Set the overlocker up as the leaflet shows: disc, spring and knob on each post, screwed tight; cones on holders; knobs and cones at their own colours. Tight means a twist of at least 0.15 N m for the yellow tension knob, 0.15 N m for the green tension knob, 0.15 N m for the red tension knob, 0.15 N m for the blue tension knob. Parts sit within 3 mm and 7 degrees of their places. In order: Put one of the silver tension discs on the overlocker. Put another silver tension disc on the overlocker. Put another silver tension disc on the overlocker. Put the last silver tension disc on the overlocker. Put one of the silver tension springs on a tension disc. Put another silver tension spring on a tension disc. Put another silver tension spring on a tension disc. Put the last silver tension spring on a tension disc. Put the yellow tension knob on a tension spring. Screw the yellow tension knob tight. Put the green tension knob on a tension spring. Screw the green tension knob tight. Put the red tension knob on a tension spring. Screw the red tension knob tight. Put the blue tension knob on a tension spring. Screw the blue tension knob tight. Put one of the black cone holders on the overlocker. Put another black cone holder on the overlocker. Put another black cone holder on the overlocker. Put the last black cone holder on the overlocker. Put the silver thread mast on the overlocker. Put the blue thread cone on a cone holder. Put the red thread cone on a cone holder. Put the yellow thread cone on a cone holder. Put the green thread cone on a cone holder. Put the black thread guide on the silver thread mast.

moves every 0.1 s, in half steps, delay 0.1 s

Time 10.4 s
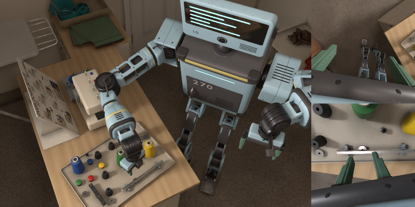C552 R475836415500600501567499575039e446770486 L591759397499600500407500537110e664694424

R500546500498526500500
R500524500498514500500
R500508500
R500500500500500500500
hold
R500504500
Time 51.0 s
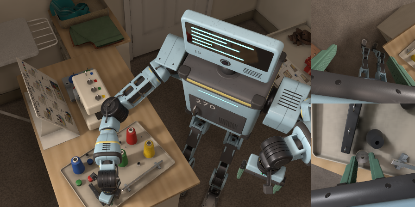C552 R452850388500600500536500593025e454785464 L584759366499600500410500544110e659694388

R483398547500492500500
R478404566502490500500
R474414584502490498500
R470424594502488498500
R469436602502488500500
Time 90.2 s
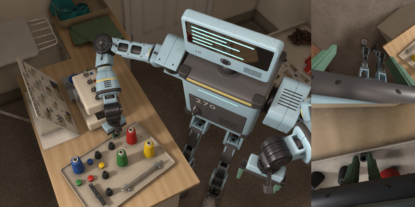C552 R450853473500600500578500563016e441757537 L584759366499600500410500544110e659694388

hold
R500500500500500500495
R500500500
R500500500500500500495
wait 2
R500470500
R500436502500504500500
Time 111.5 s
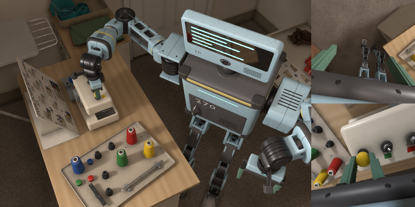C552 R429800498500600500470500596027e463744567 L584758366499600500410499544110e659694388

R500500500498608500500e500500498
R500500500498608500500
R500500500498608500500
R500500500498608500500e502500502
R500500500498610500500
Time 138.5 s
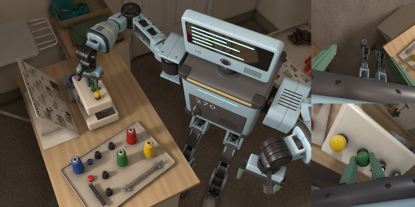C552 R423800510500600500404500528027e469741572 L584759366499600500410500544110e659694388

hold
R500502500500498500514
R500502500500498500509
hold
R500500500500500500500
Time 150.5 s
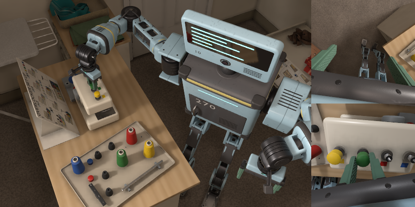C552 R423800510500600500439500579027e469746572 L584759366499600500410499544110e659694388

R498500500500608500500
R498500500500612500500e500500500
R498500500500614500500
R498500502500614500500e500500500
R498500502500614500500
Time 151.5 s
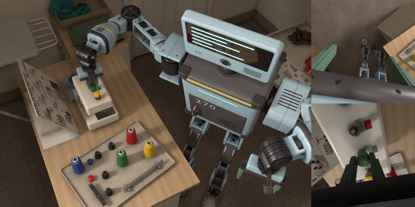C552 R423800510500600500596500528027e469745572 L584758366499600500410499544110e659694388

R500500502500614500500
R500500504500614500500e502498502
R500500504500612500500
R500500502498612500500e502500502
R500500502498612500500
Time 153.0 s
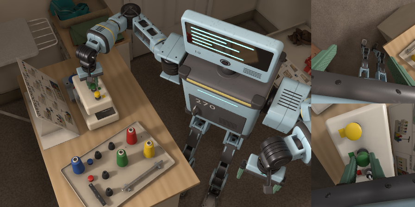C552 R423800510500600500405500470027e469742572 L584759366500600500410500544110e659695388

R500500500498604500500e500498500
R500500500500566500500
R500500500500524500500
hold
hold
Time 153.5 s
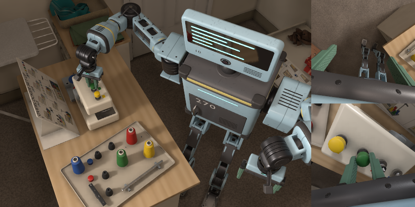C552 R423801510500600500404500529027e469741572 L584759366499600500410500544110e659694388

R500500500500500500514
R500500500500500500509
hold
hold
R500500500500492500500
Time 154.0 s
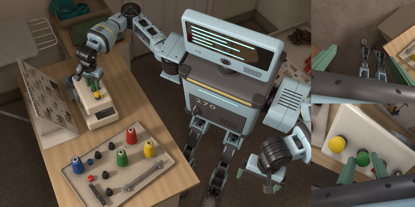C552 R423801510500600500404500529036e469741572 L584759366499600500410500544110e659694388

R500500500500454500500
R500500500500412500500e500504500
R500500500500392500500
R500500500500388500500e500508500
R500500500500388500500
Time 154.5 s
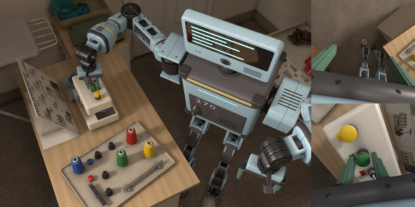C552 R423801510500600500406500466036e469742572 L584759366499600500410500544110e659694388

R500500500500388502500e500506500
R500500500500388502500
R500502500502388500500e498504500
R500502500502388500500
R498500500500388500500e500506500
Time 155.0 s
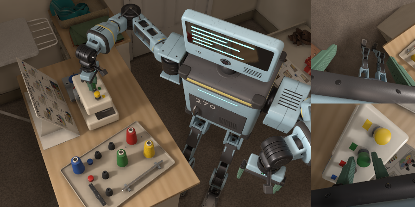C552 R423801510500600500482500402036e469743572 L584758366499600500410499544110e659694388

R500498500500388500500
R500500500500390502500e500506500
R500500500500388502500
R500500500500396500500e500504500
R500500500500434500500
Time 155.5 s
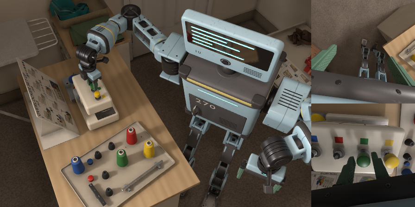C552 R423801510500600500575500434036e469744572 L584758366499600500410499544110e659694388

R500500500500476500500
hold
R500500500500500500492
hold
hold
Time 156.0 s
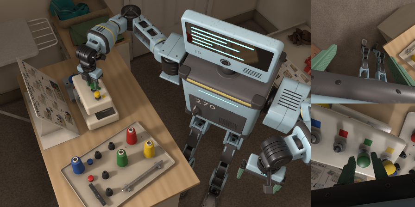C552 R423801510500600500587500450028e469744572 L584759366499600500410500544110e659694388

R500500500500500500492
hold
R500500500500500500492
R500500500500508500500
R500500500500546500500
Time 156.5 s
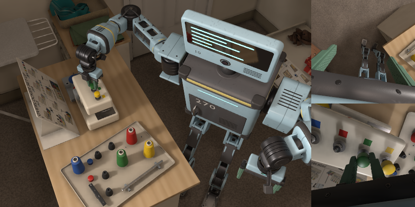C552 R423801510500600500587500450027e469744572 L584759366499600500410500544110e659694388

R500500500500588500500e500500500
R498500500500608500500
R498500500498612500500e500498500
R498500500498612500500
R498500500498612498500e500498500
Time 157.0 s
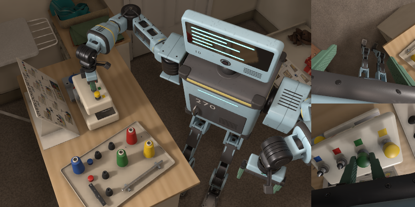C552 R423801510500600500520500402027e469743572 L584758366499600500410499544110e659694388

R498500500498612498500
R498500502498614500500e500498498
R498500502500614500500
R498500502500612500500e502502504
R498500502500612500500
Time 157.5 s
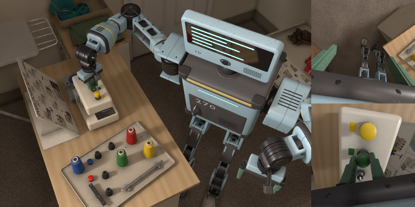C552 R423801510500600500425500433027e469742572 L584759366499600500410499544110e659694388

R498500502500612500500
R498500502498612500500e502496500
R500500502498606500500
R500500502500568500500
hold
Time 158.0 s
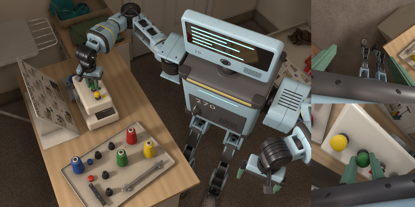C552 R423801510500600500403500525027e469741572 L584759366500600500410500544110e659694388

hold
hold
R500500502500500500515
R500500502500500500509
hold
hold
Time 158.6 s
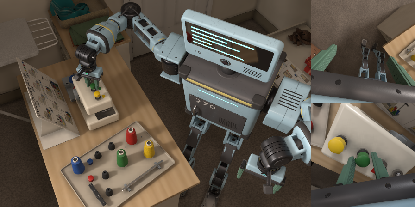C552 R423801510500600500404500530036e469741572 L584759366499600500410500544110e659694388

R500500500500474500500e500508500
R500500500500430500500
R500500500500400502500e498506498
R500500500502390502500
R500500500502388500500e498506500
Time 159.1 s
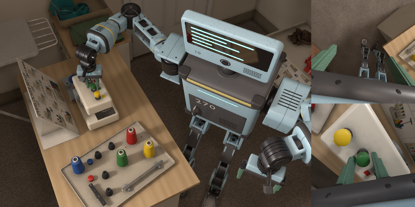C552 R423801510500600500401500486036e469742572 L584758366499600500410499544110e659694388

R500502500500388500500
R500500500500388500500e500504500
R500500500500388502500
R500500500500388502500e500506500
R500500500500388500500
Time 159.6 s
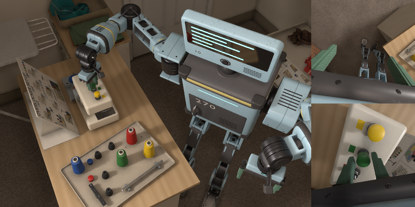C552 R423801510500600500462500408036e469742572 L584759366499600500410500544110e659694388

R500500500500388500500e498506498
R500500500500388500500
R500500500500388502500e500504500
R500500500500390502500
R500500500500414500500
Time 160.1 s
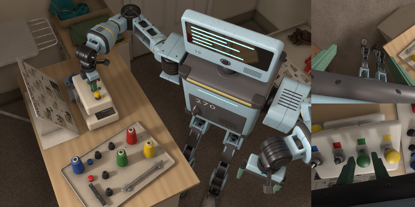C552 R423801510500600500561500420036e469744572 L584759366499600500410499544110e659694388

R500500500502456500500e500504502
hold
R500500500500500500500
R500500500500502500492
hold
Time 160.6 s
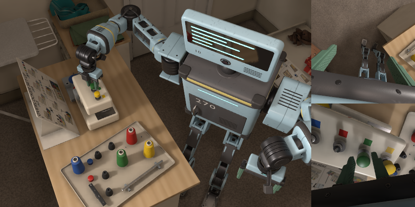C552 R423801510500600500587500450036e469744572 L584759366499600500410500544110e659694388

R500500500500500500492
hold
hold
R500500500500500500492
R500500500500526500500
R500500500500570500500
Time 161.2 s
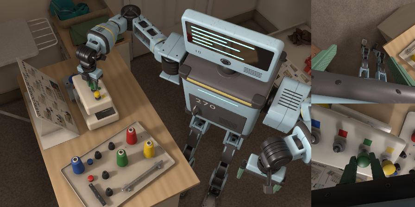C552 R423801510500600500587500450027e469744572 L584759366499600500410500544110e659694388

R500500500498600500500e500498498
R500500500498610500500
R500500500498612498500e500502500
R500500500498612498500
R500500500498612500500e500500500
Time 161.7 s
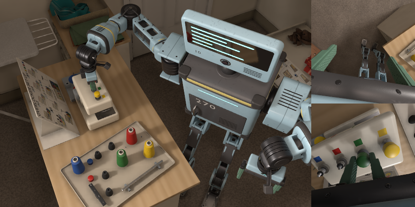C552 R423801510500600500519500402027e469743572 L584759366499600500410500544110e659694388

R500500502498612500500
R498500502498612500500e502498500
R500500502498612500500
R500500502498614500500e502498500
R500500502500614500500
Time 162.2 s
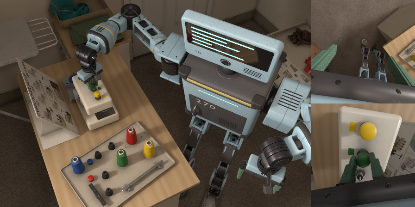C552 R423801510500600500425500433027e469742572 L584759366500600500410500544110e659695388

R500500502500614500500e500498500
R500500502500614500500
R500500502500590500500
R500500500500546500500
hold
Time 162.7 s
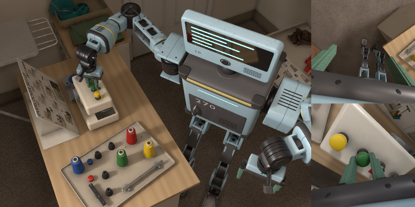C552 R423801511500600501403500524028e469741572 L584759366499600500410500544110e659694388

hold
R500500498498502500515
R500500498498502500509
hold
hold
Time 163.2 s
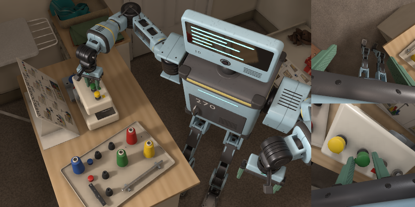C552 R423801510500600500404500529042e469741572 L584759366499600500410500544110e659694388

hold
hold
R500472500e498504498
R500448496500498500507e496506498
R504444476500494500500
R507458451500490500500
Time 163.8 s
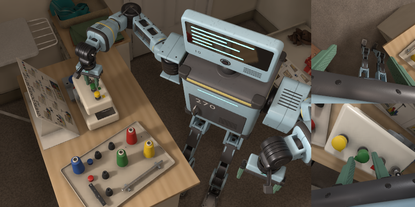C552 R423795510500600500404500529043e469741572 L584758366499600500410500544110e659694388

R511484419502482500500
R513510397502474500500
R512530385500470500500
R510540385500470500500
R508546387500470500500
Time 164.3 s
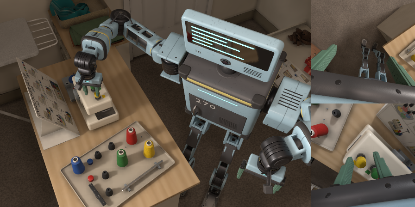C552 R426793488500600500401500511043e455743559 L584759366500600500410500544110e659694388

R506548387498470500500
R502552388498470500500
R503556390500468500500
R501558392500468500500
R499558394498470500500e473532400
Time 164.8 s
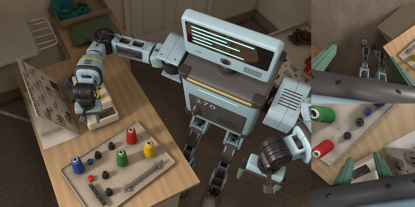C552 R427807458500600501402500482043e440752534 L584759366500600500410500544110e659694388

R495562396498470502500
R493564396498468502500
R491572400500468500500
R490576404500470500500
R489580419498472502500
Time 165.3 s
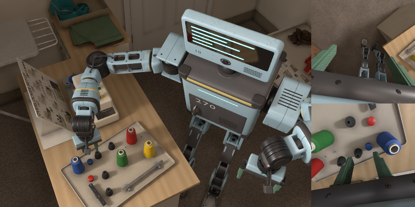C552 R427824430501600500411501455043e435762506 L584759366500600500410500544110e659694388

R488580435498474502500
R489570459498480502500
R493554480498488502500
R494530494
hold
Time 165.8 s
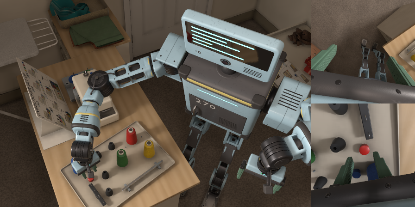C552 R425843415500600500422500437043e439771489 L584759366500600500410500544110e659694388

R498500502500500500500
hold
hold
R500518498
R500538498
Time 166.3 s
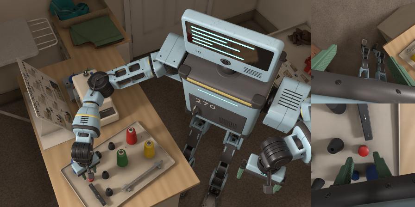C552 R424845415500600500422500437043e439772488 L584759366499600500410500544110e659694388

R500544498
R498538498
R498530500
R500522500
hold
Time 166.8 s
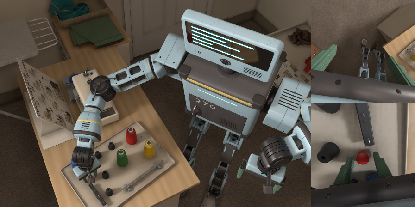C552 R424854415500600500422500437043e441776486 L584759366499600500410500544110e659694388

R500504500
hold
R500500500500500500492
hold
R500500500500500500492
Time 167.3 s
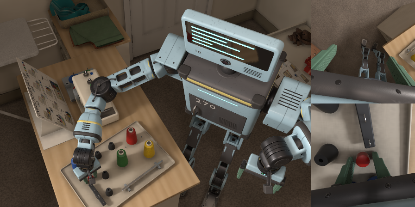C552 R424856414500600500422500437035e441776486 L584759366499600500410500544110e659694388

R500500500500500500492
R500500500500500500492
R500500500500500500492
hold
R500500500500500500492
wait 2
R500474504e491480509
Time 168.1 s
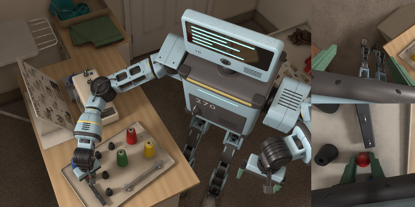C552 R424856414500600500422500437027e441776486 L584759366499600500410500544110e659694388

R503444512500496500500
R504420530500488500500
R505410550500480500500
R504406566500470500500
R503408576502462498500
